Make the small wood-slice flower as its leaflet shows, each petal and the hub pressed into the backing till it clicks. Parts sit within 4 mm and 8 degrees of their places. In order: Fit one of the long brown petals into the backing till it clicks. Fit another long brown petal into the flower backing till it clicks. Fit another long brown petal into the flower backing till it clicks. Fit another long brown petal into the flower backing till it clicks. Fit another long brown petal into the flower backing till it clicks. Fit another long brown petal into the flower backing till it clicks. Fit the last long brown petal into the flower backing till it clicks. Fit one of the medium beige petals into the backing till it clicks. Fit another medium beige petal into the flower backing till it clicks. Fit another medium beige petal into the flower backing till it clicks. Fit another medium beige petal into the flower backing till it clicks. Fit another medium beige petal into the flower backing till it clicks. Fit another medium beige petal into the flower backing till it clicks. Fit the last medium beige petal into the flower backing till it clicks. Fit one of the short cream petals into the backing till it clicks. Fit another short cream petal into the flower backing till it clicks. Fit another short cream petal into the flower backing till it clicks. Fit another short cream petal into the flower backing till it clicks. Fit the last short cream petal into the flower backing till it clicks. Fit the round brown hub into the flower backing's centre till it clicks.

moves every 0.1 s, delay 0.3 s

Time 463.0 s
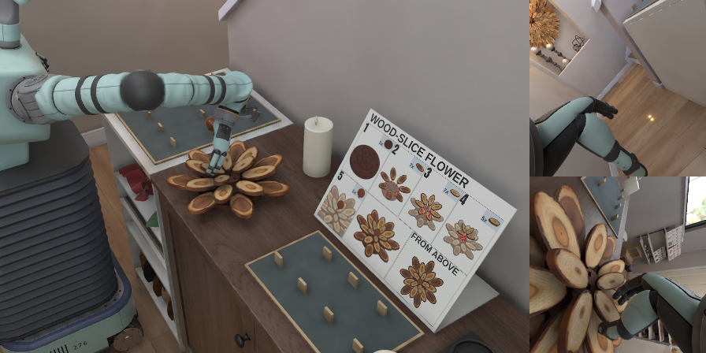C538 R465725555458591506497505400041t513512605i518566605m503566606e433657529 L290750724501600500414500448081t513510603i518411604m503410605e226707654

R511500506514510495500
R507505503513509495500
R502507501508506497500
R500507500
R499507500
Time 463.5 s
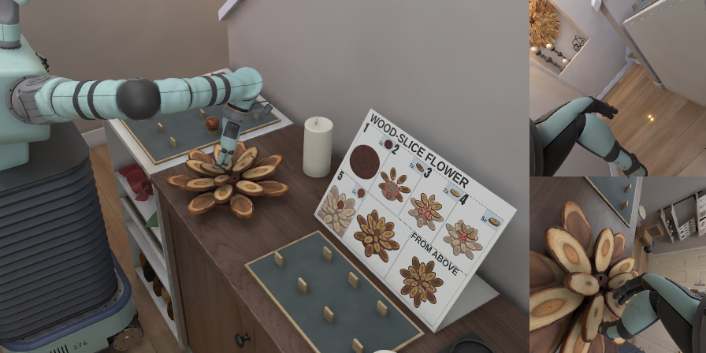C538 R472725560469588536480531407041t513512605i518566605m503566606e431660524 L290750724501600500414500448081t513510603i518411604m503410605e226707654

R499509501
R499509501i501503501m501502500
Ri501504501m501503500
Ri501505502m501504501
Ri502507502m500505501
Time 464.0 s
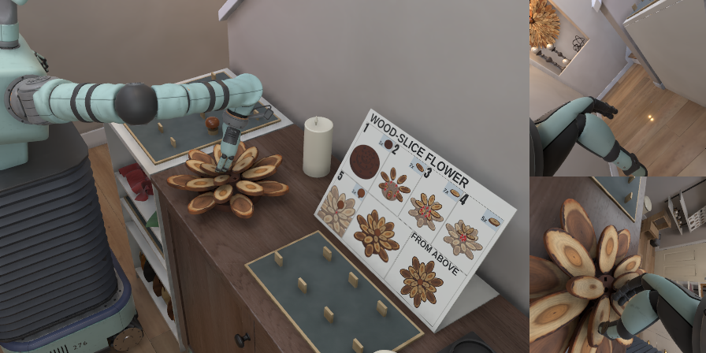C538 R472726559471588538479533408038t513512605i517562604m503563605e431662523 L289750724501600500414501448081t513510603i518411604m503410605e227707655

R499505502t500498500i502510502m500507501
R499494502t500493500i503517501m500514501
R499482504500499500500t500493500i503519500m500515500
R499476516498497497500i502516499m500507500
R498478530497494494500i499500500m500499500
R499486543495491491500i498494500m500496500
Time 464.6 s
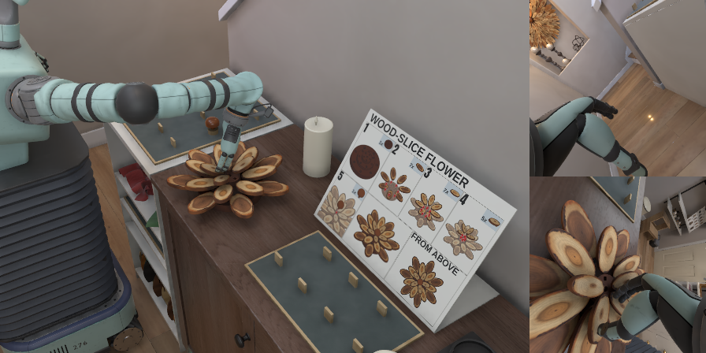C538 R472723560471588537479532408056t513507605i519576606m504576606e431660523 L290750724500600500414500448081t513510603i518411604m503410605e226707655

R501494552494489489500t500499500
R501497555495488488500i499496500
R501498555495488487500
R501498554496489487500i500499500
R500498553497489487500e508502542
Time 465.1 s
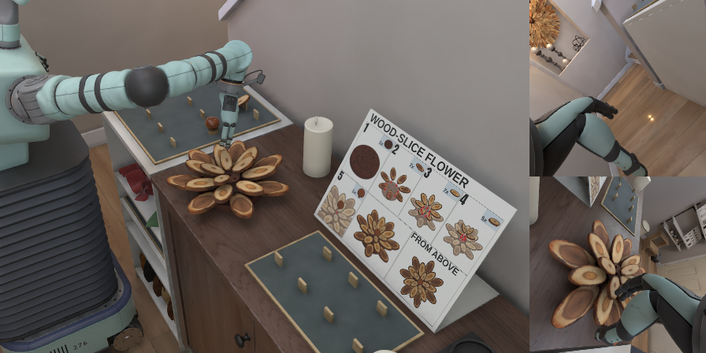C538 R473717584481595524501525403058t513505605i518575605m504575605e436657539 L290750724501600500414500448081t513510603i518411604m503410605e226707654

R500498553498488486500e504504541
R501499553498488486500
R501498553499489487500
R500499553500489487500
R500499552501488486500
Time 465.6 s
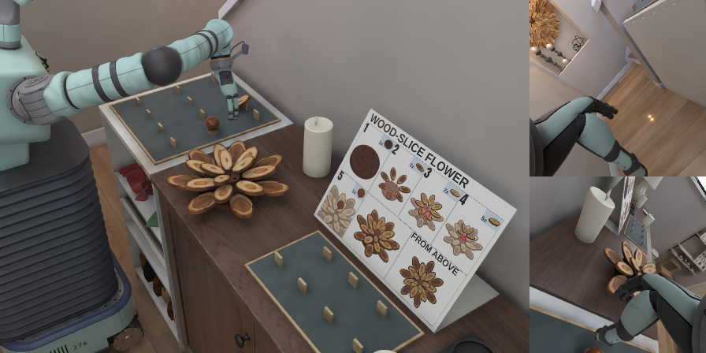C538 R475717615502599515528514405057t513504605i518574606m504574605e439657563 L290749724501600500414500448081t513510603i518411604m503410605e226706654

R501500551501488486500
R501506544501490488500
R500512534502492490500
R501516518502496494500
R501516504
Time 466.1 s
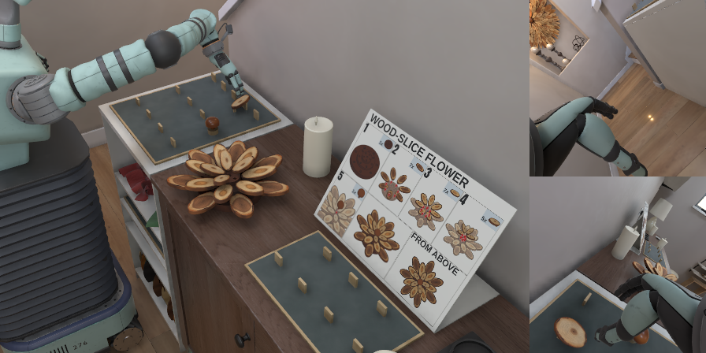C538 R476719644522596517550504413057t513504605i518574606m504574605e435660586 L290750724501600500414500448081t513510603i518411604m503410605e226707654

R500509498
hold
hold
hold
hold
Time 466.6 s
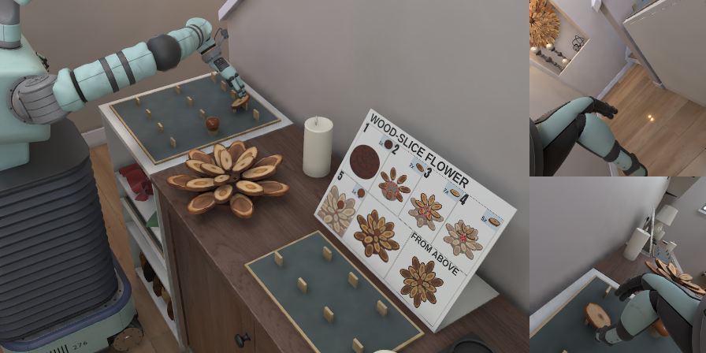C538 R476725649526594520553503415057t513504605i518574606m504574605e434665590 L290750724501600500414501448081t513510603i518411604m503410605e226707654

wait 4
R500499498
hold
R500499498
hold
hold
R502507500499500499500t500502500i500498500m500497500
R504516502499500498500t500504500i500496500m500495500
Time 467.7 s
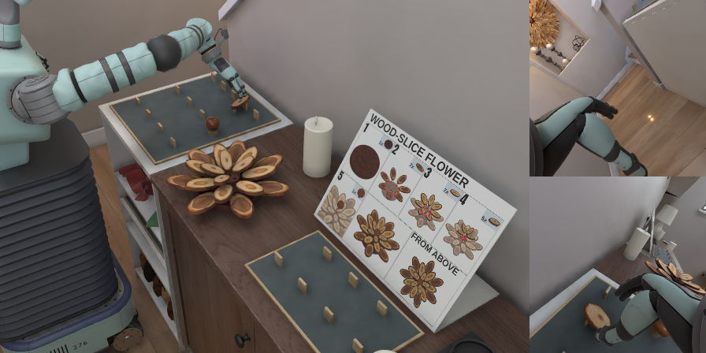C538 R476725648526594520553503415057t513504605i518574606m504574605e435665590 L290750724501600500414500448081t513510603i518411604m503410605e226707654

R505519503499500498500i500496500m500495500
R505517502499500498500t500504500i500496500m500495500
R504512501t500504500i500495500m500495500
R502508500t500504500i500495500m500495500
R501504499t500504500i500495500m500495500
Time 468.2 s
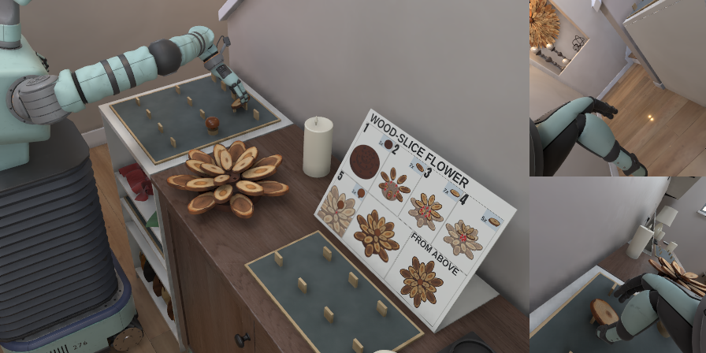C538 R479733650529594518553500415049t513508605i518570605m504569605e434671594 L290750724501600500414500448081t513510603i518411604m503410605e226707654

Rt500504500i500495500m500495500
Rt500504500i500495500m500495500
Rt500504500i500494500m500495500
Rt500505500i500494500m500495500
Rt500505500i500494500m500495500
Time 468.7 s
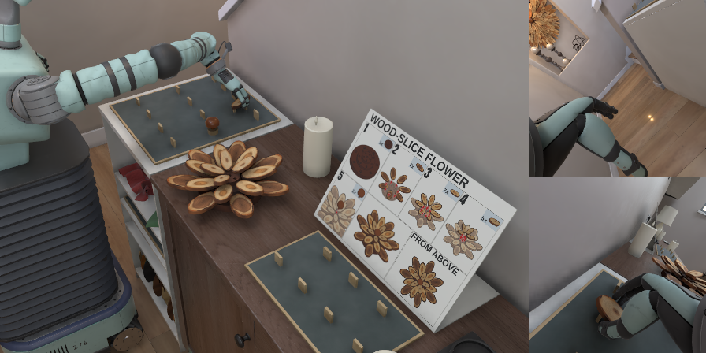C538 R479736650529594518553500415036t513514605i518562606m504561605e434673595 L290750724501600500414500448081t513510603i518411604m503410605e226707654

Rt500502500i500494500m500495500
Rt500506499i500496499m500498499
Rt501517496i500490497m500496498
Rt502527492i499485495m500493497
Rt502528491i499484494m500492497
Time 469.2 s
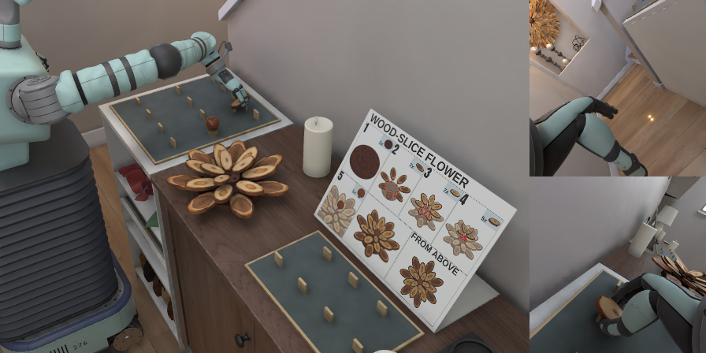C538 R479736650529594518553500415028t513516605i518556606m504556606e434673595 L290750724501600500414501448081t513510603i518411604m503410605e226707654

Rt503529490i499482493m500490496
hold
hold
R499489499
R499478499
R500467499
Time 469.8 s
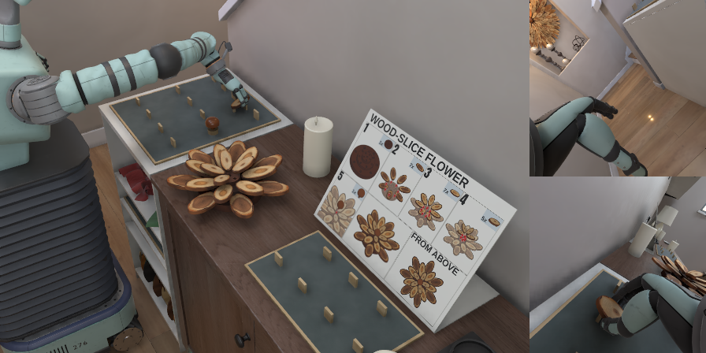C538 R479736650529594518553500415025t513518604i518556605m503557605e434673595 L290750724501600500414500448081t513510603i518411604m503410605e226707654

R500459496500501500500
R499458484501505500500
R500463470502510500500
R501478459503514499500
R500493452503517499500
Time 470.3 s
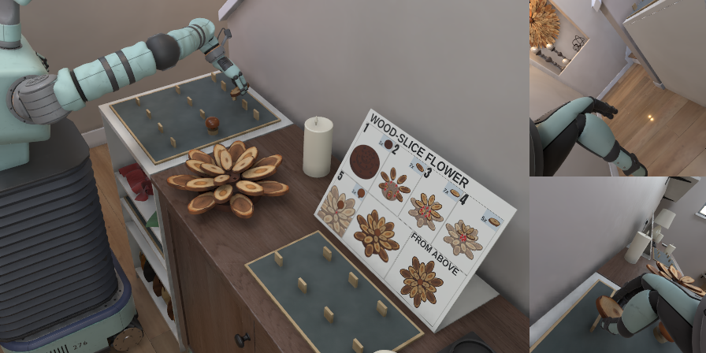C538 R479720649530594518552500414025t513518604i518556605m503557605e433661591 L290750724501600500414500448081t513510603i518411604m503410605e226707654

R500498449503518499500
R501499448503519499500
R500500448503519498500
R500500449503518498500
R500500449503518498500
